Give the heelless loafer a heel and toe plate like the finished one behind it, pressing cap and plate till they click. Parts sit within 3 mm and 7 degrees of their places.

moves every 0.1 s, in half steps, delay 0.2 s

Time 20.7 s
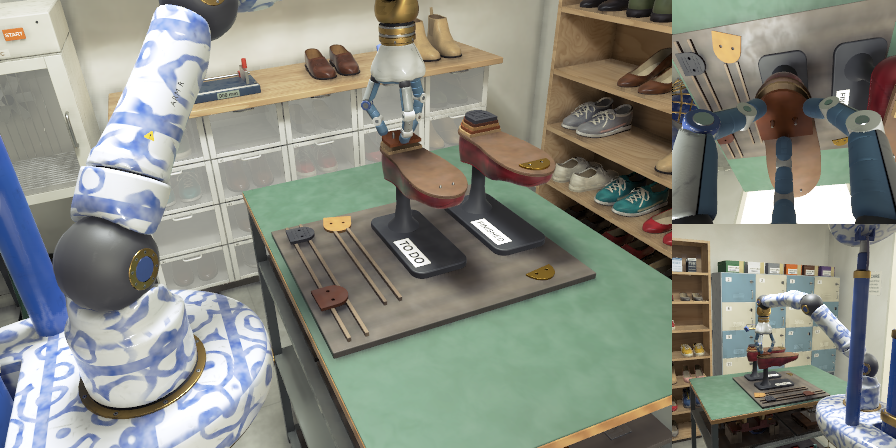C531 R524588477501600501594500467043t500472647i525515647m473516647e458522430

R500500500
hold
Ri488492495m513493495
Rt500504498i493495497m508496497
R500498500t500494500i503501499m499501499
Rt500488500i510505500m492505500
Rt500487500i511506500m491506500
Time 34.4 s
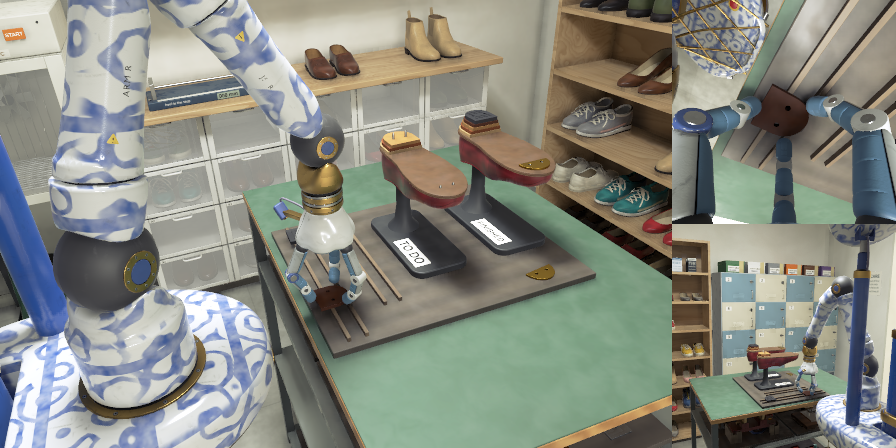C531 R491631422500600501593500536047t500468646i527516646m473516646e448503400

Rt500504500i496498500m504498500
Rt500504500i496498500m504498500
Rt500504500i496497500m504497500
Rt500504500i500499500m504497500
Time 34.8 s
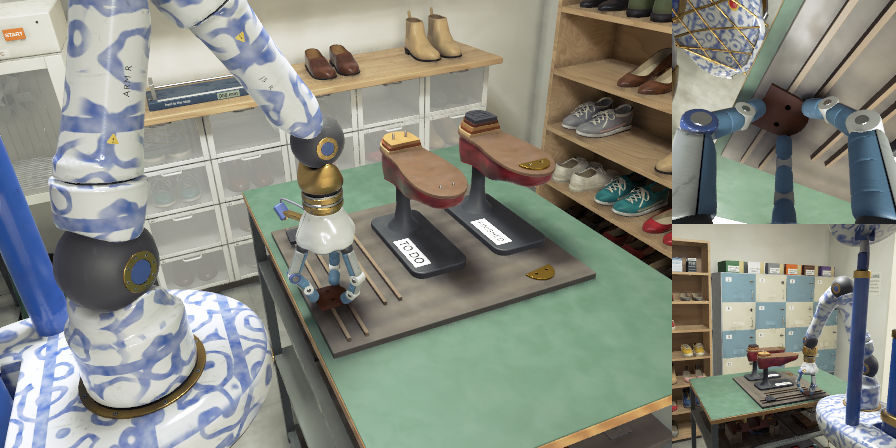C531 R491631422500600501593499536039t500473646i524514647m476514647e448503400

Rt500502500i497498499m503498499
Rt500505498i492496497m507496497
Rt500508497i488493495m511493495
Rm512493495
Rt500509497
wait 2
R500484500
R502464504500498500500
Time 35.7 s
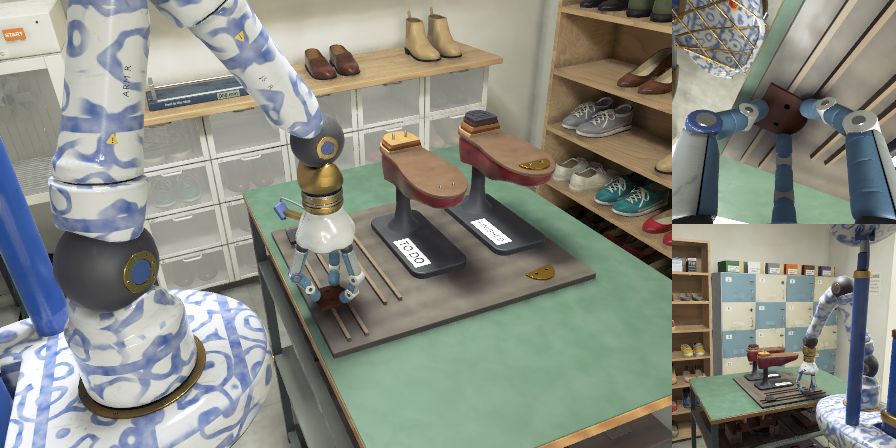C531 R491631422500600501593499536037t500474647i523513647m477514647e448503400

R513440527500478500500
R526424554500458500500
R535416569500446500500
R536412573500442500500
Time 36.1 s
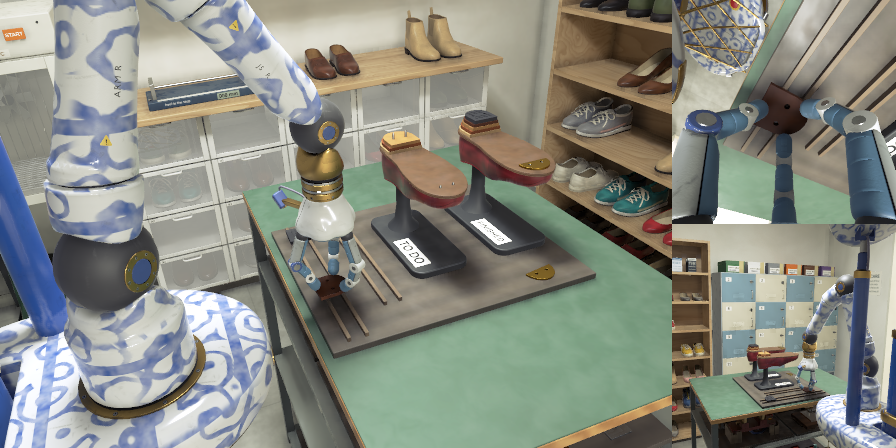C531 R492622426500600501589499545037t500474647i523513647m477514647e444501395

R536408573500442500500
R536408573500442500500
R538410573500440500500
R538410575502440500500
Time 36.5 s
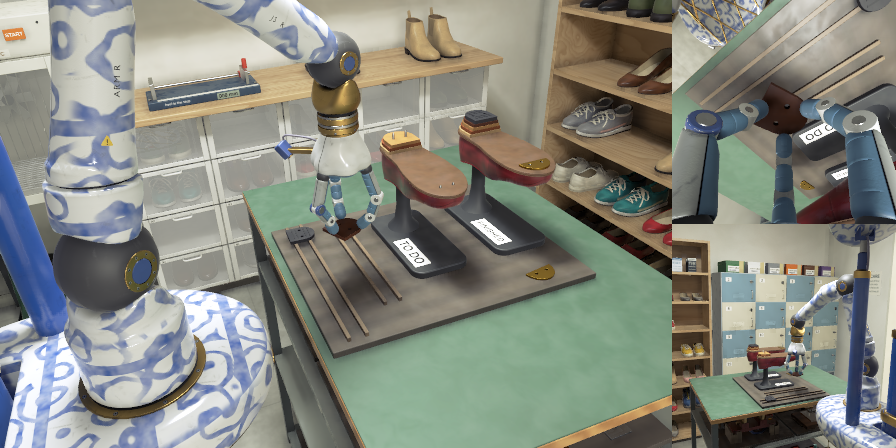C531 R500603441500600501564499577037t500474647i523513647m477514647e445502397

R540416580502440500500
R543428586500438500500
R548448598500436500500
R551466605502436500500
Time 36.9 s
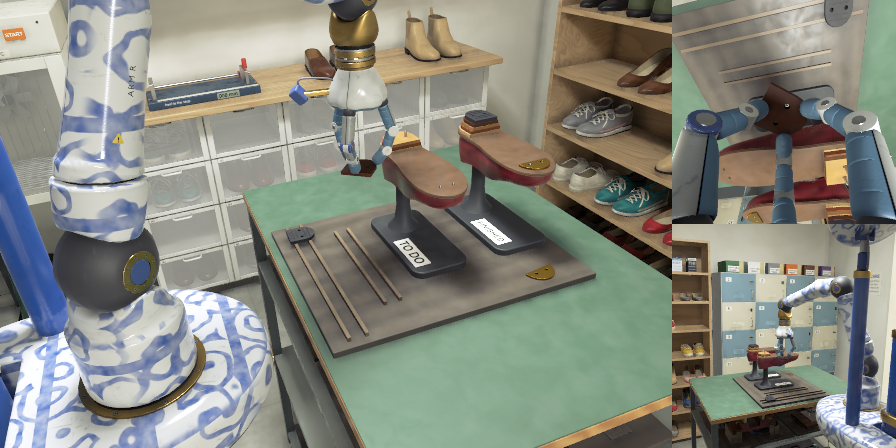C531 R508585456500600501526499596037t500474647i523513647m477513647e450506405

R551486601502442498500e557564583
R548498592502450498500
R536502573502460500500
R525504548502474500500
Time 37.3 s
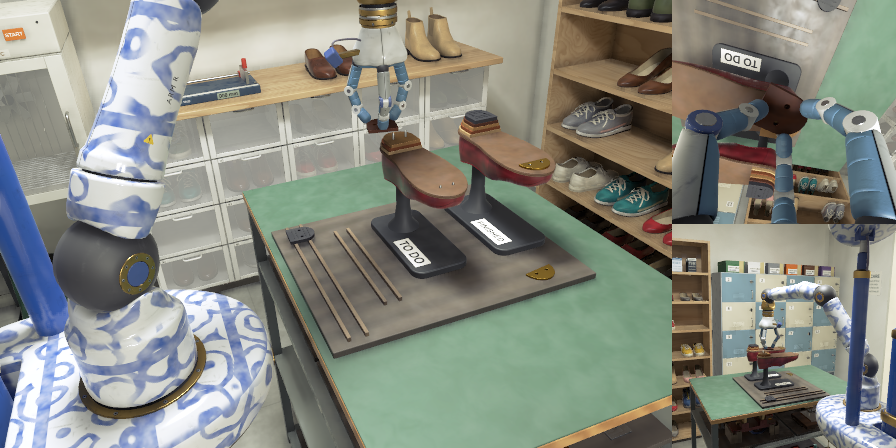C531 R519579477500600500484500599037t500474647i523513647m477513647e462518422

R512502521502488500500
hold
hold
R500500500
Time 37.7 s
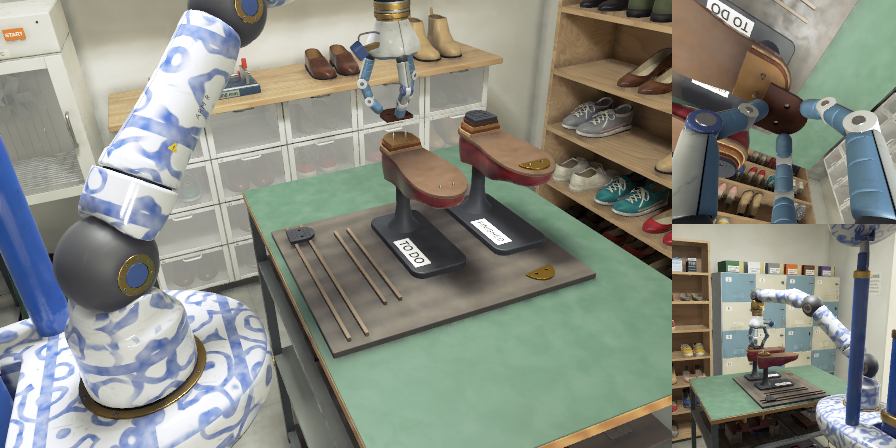C531 R523579485500600501468499595037t500474647i523513647m477513647e467525427

hold
R503504488
R505506471
R506510459500498500500
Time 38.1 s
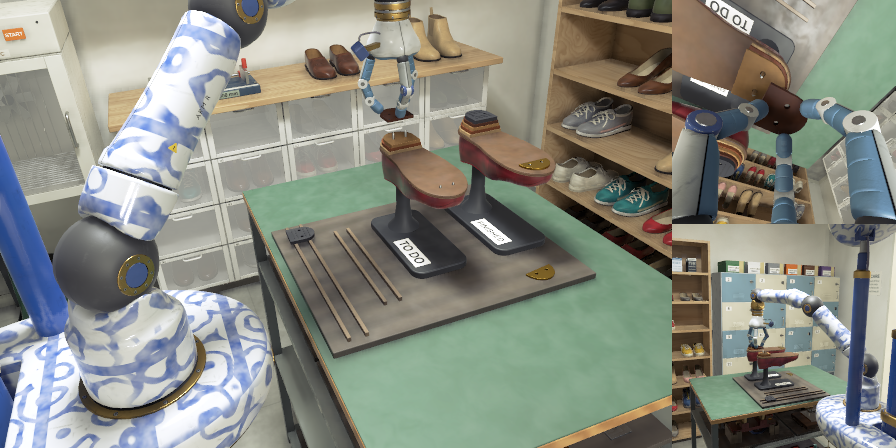C531 R523579485500600501468499595037t500474647i523513647m477513647e467524426

R505512455
R503514472
R501516488
R500520500
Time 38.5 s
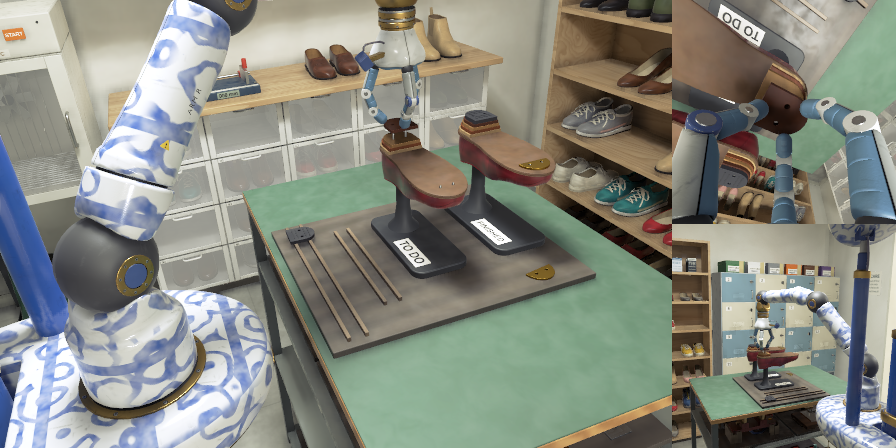C531 R524582477500600501467499595037t500474647i523513647m477513647e465519421

R500520500
R500514500
hold
hold
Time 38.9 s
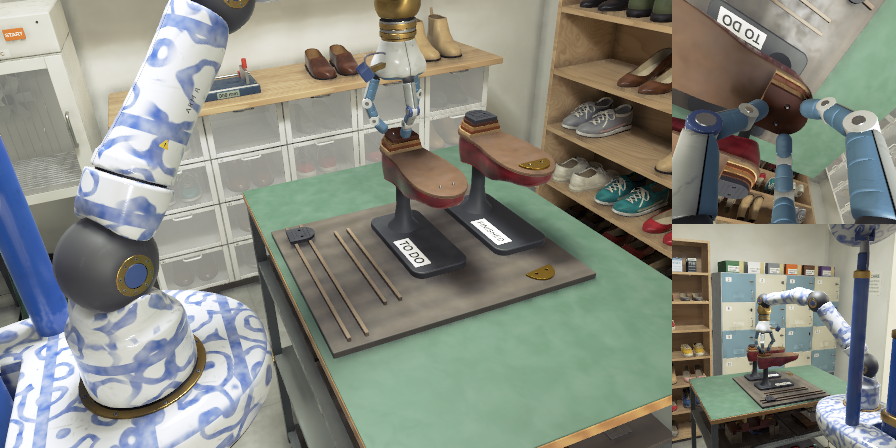C531 R524586477500600501467499594037t500474647i523513647m477513647e465519421

hold
Rt500507497i490494496m510494496
R500498500t500500499i498499498m502499498
Rt500491499i506504499m494504499
Rt500489500i510506500m491506500
Rt500490501m490506501
Rm494503500
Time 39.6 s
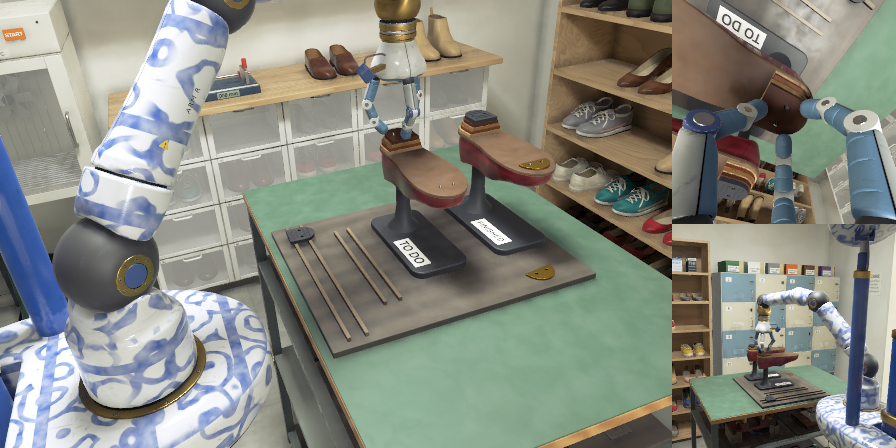C531 R524586477500600501467499594043t500469646i525514646m475515646e465519421

Rm498501500
hold
R500498500
hold
R500490500
R500478498
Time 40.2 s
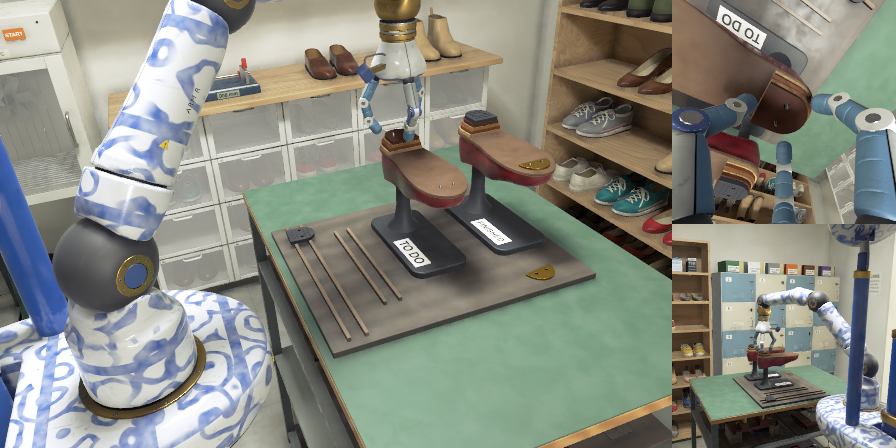C531 R524585477500600501467499594059t500462647i533519647m467519646e465519421

R471476495500516500500
R423486490500544500500
R386494487500564500500
R378500484498572500500
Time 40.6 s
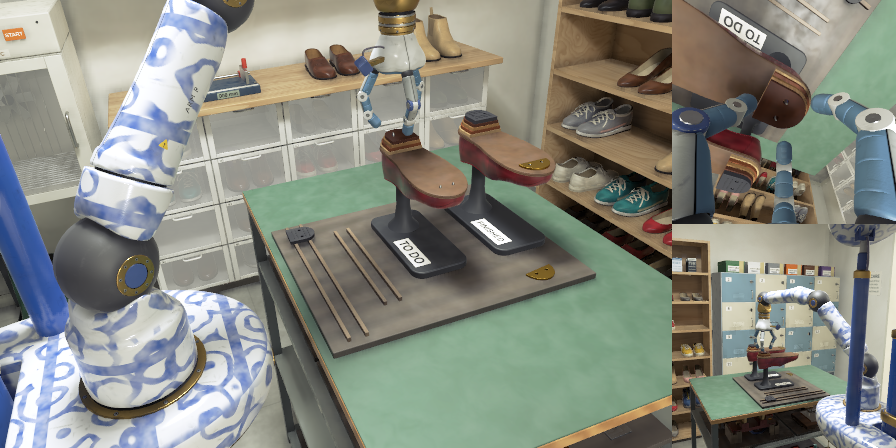C531 R520582476500600501475499597059t500462647i533519647m467519646e460515418

R388516485498572500500
R402534488498572502500
R421556490500572502500
R439580492498570502500
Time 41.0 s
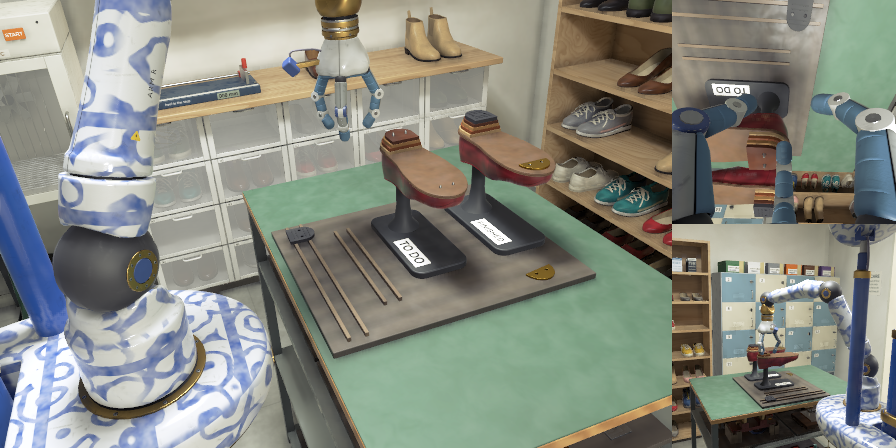C531 R496584474501600501526499597059t500462647i533519647m467519646e445506410

R449600495498570502500e478504518
R455612496500572500500
R461610496500570500500
R465606493500566500500
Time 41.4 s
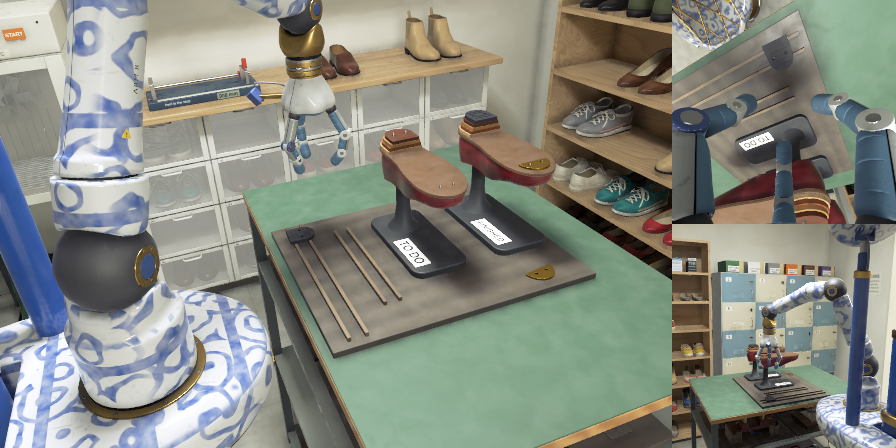C531 R484602472500600500570500572059t500462647i533519647m467519646e441507412

R471586495500552500500
R478562496500538500500
R488534497500522500500
R496514498
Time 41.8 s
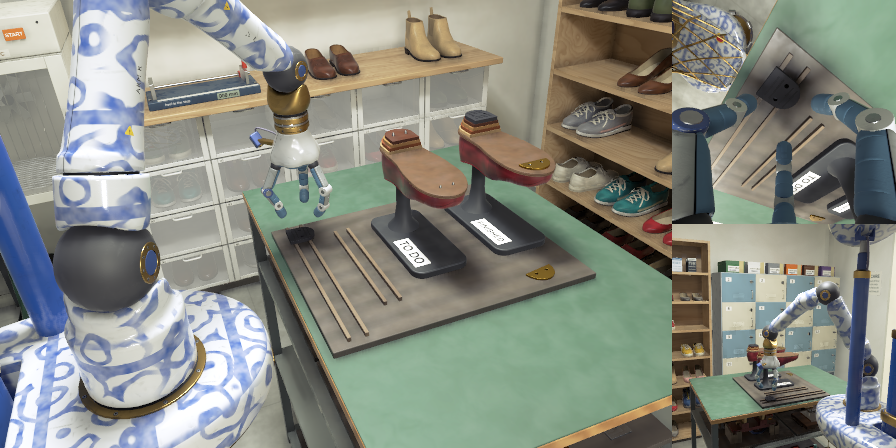C531 R477622471500600499593500536059t500462647i533519647m467519646e439510420

R498504500502502500500
R500500500
hold
R502504500t500506500i495497500m504498500
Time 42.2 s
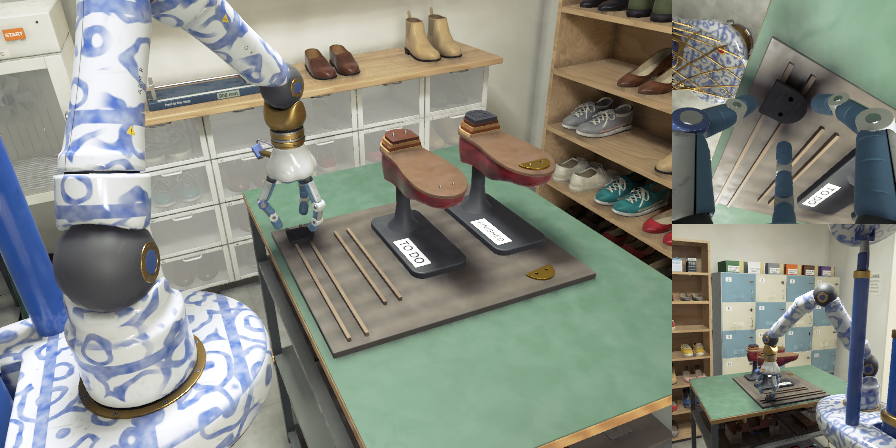C531 R476626471500600500596500529059t500462647i533519647m467519646e439511420

R502518502500502502500
R502526502t500506500m504498500
R502528502502502500500t500506500i495497500m504497500
R502520500t500506500i495497500m504497500
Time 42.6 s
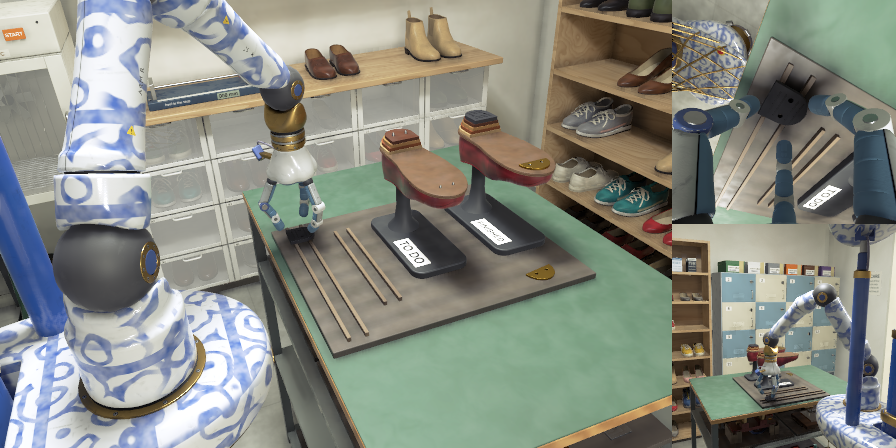C531 R476628471500600500596500528051t500467647i529517647m470517646e440512422

Rt500506500i495497500m504497500
Rt500506500i495497500m504498500
Rt500507499i499500500m500501500
Rt500507499m499501500
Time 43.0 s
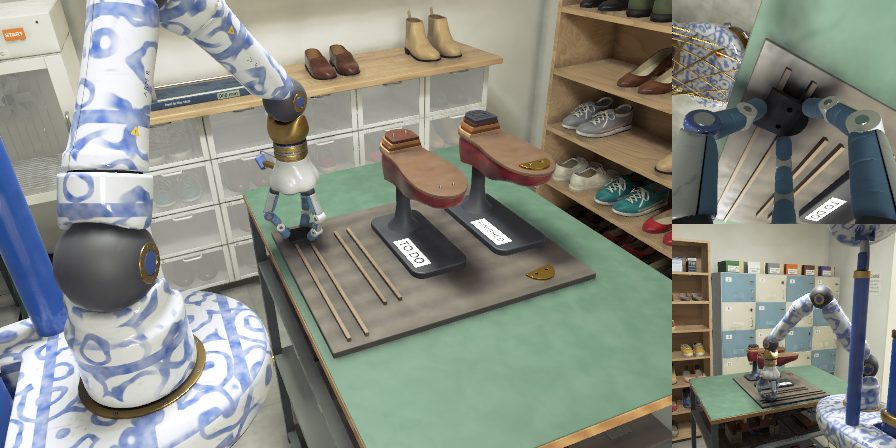C531 R476631471500600501596500528040t500473647i524514647m474515647e440513424

Rt500508499
hold
Rt500502499i498498499m501499499
Rt500504498i494496498m506496498
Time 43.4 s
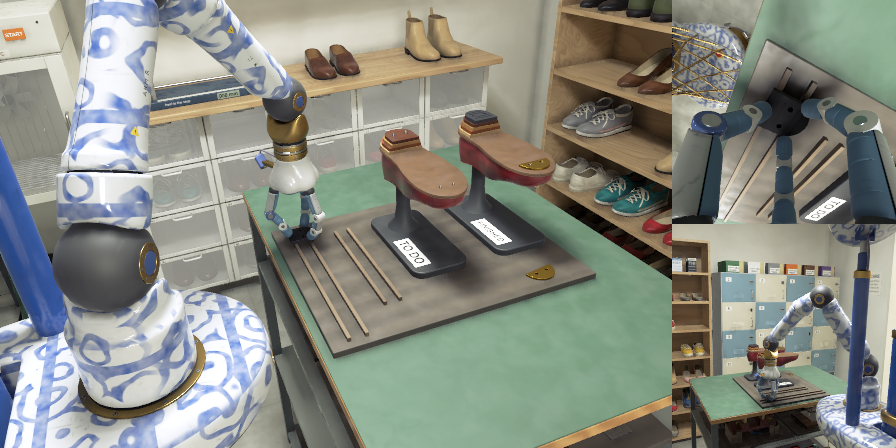C531 R476631471500600501596500528037t500479647i524514647m474515647e440513423

Rt500508497i490494496m510494497
Rt500509496i489493495m511494496
hold
Rm510494496
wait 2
R500484500
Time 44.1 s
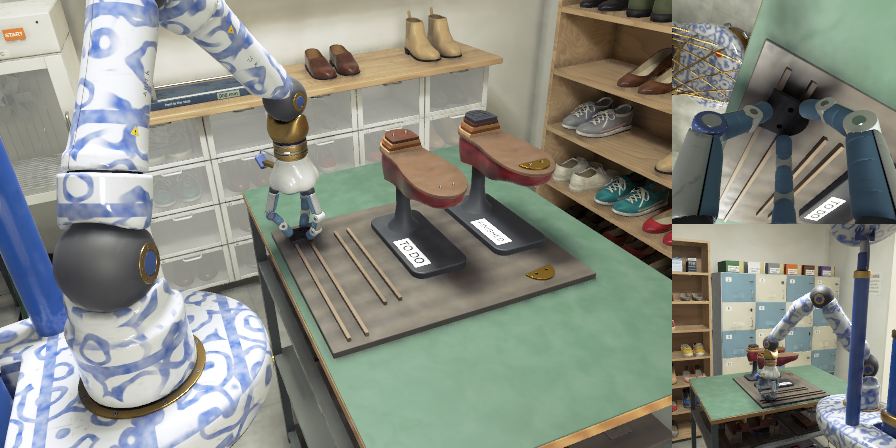C531 R476631471500600501596500528034t500479647i522513646m476514646e440513423

R504462500500494500500
R523436506500470500500
R543416512500446500500
R556406516500432500500
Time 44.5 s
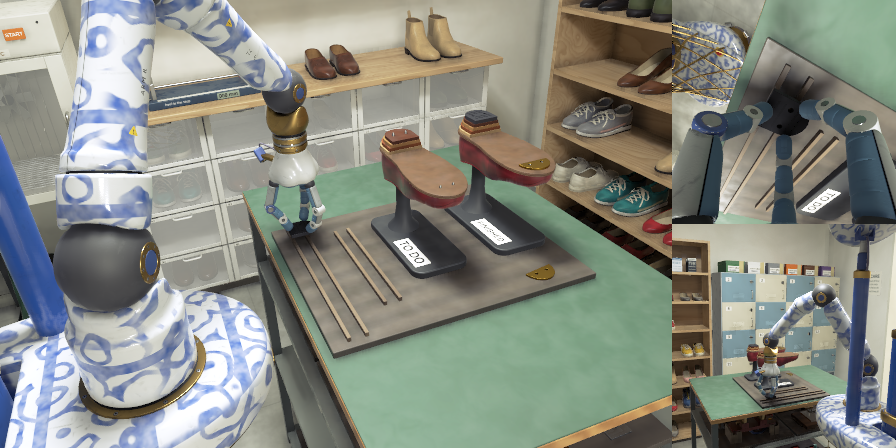C531 R478624472500600501593499536034t500479647i522513646m476514646e441511420

R556402516500428498500
R556402514500430498500
R558400516500428500500
R558406516500428500500e522506504
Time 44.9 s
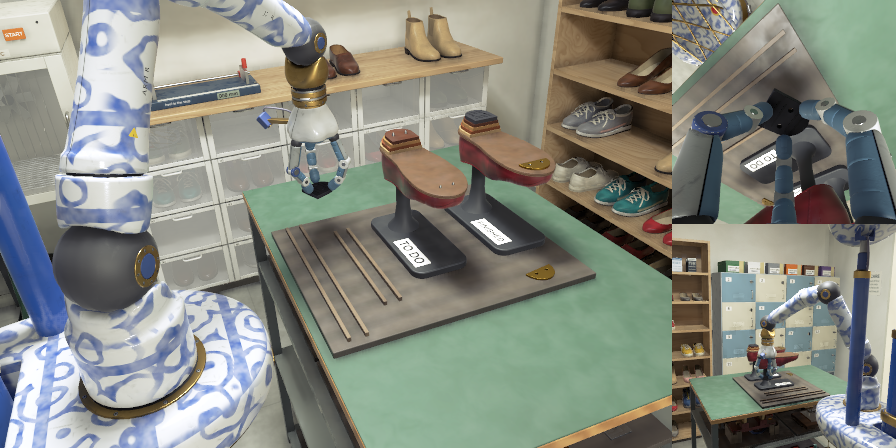C531 R489604475501600501564499577034t500479647i522513646m476514646e445509414

R560410518500428500500
R564424520500430498500
R577438522500430498500
R585460526500432500500
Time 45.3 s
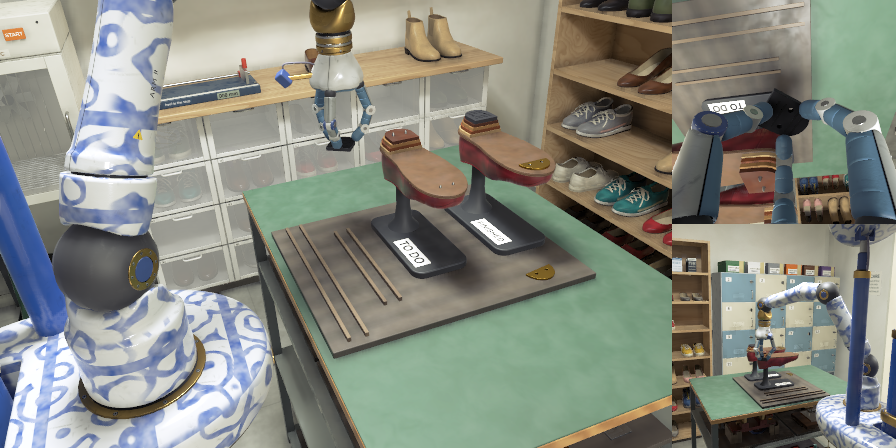C531 R502585479500600501518499598034t500479647i522513646m476514646e451511416

R585478526500436500500
R570492521500450498500
R550500513502466498500
R525502508502482500500
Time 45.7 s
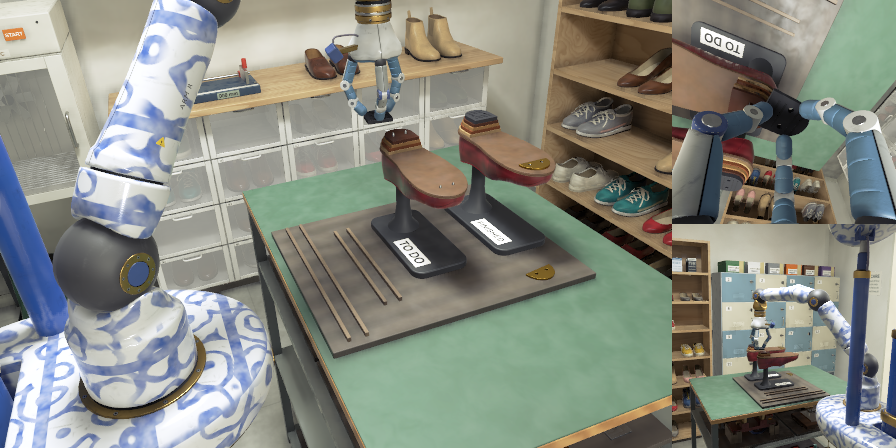C531 R518579484500600501474499597034t500479647i522513646m476514646e464520423

hold
hold
hold
R503502488
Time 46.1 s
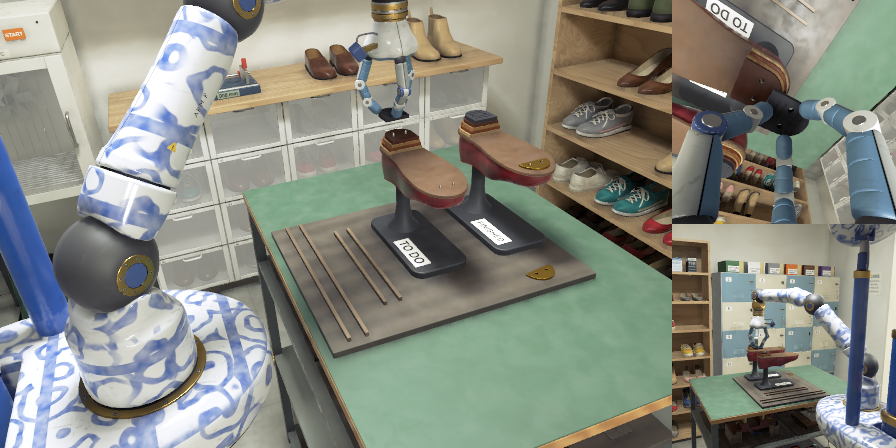C531 R522579485500600502466499594034t500479647i522513646m476514646e467523424

R508504475
R510506463500502498500
R510510459
R509512467
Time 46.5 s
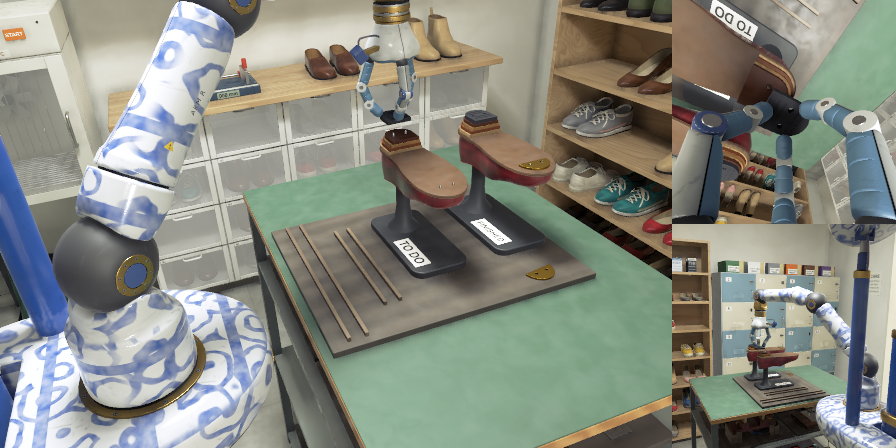C531 R523580480501600502467499594034t500479647i522513646m476514646e466520421

R506514481
R501516494498500500500
R500514500
R500510500
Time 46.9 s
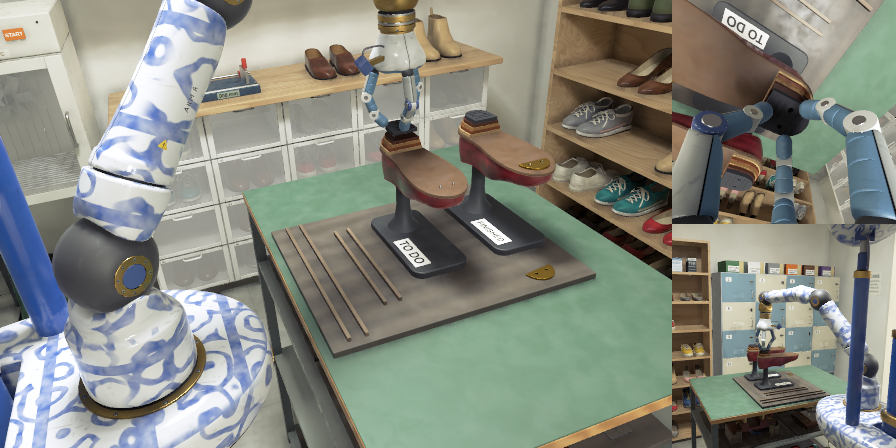C531 R524583476501600501467499595034t500479647i522513646m476514646e465518419

hold
hold
R500506500t500513495i484491493m515491494
R500512500t500526486i470482481m530483482
R500520500t500537474i457475462m543475464
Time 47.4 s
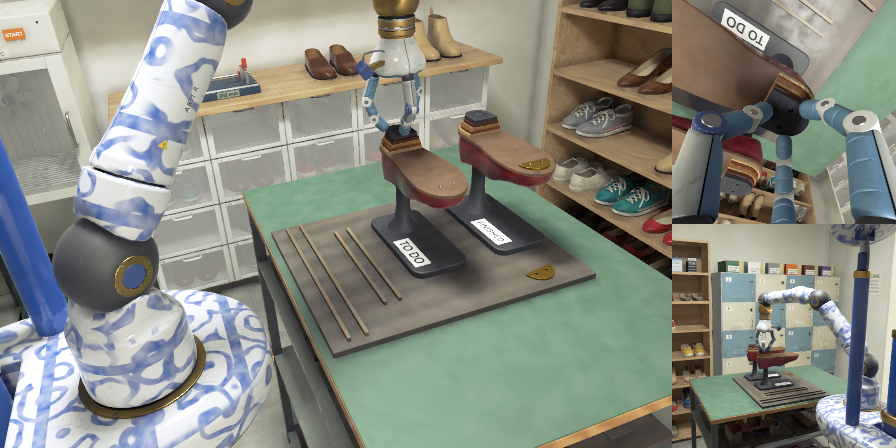C531 R524584476501600501467500594034t500479646i522513646m476514646e465518419

R500528500t500539472i455473458m545474460
R500532502
R500532502m546473459
hold
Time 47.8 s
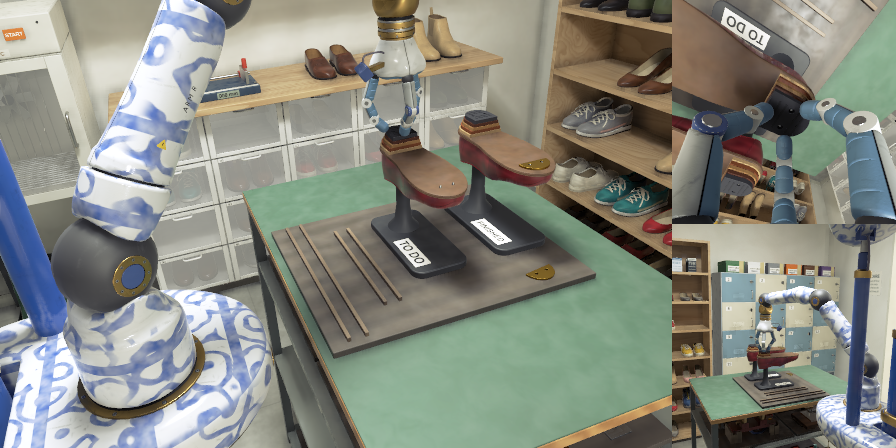C531 R524584475502600502467499594034t500480646i522514646m475515646e465518419

R498528502
R498520502
R498508502
R498502502
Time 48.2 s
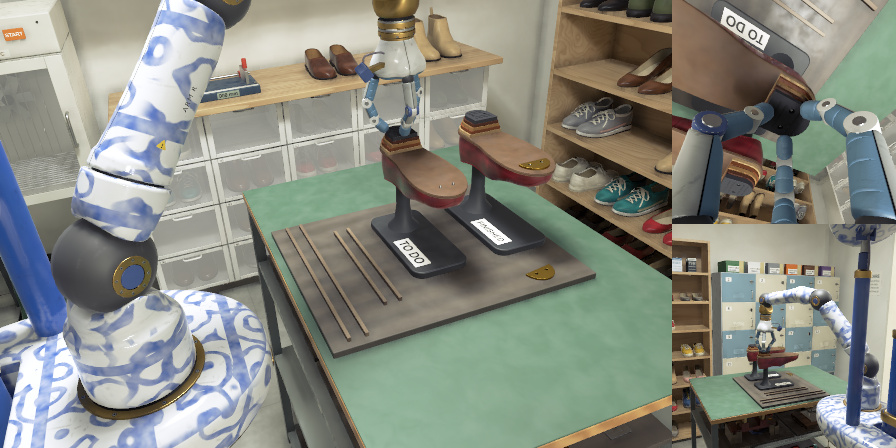C531 R524584475502600502467499594034t500480646i522514646m475515646e465518419

R498496502
hold
hold
Rt500534478i459475466m542476468
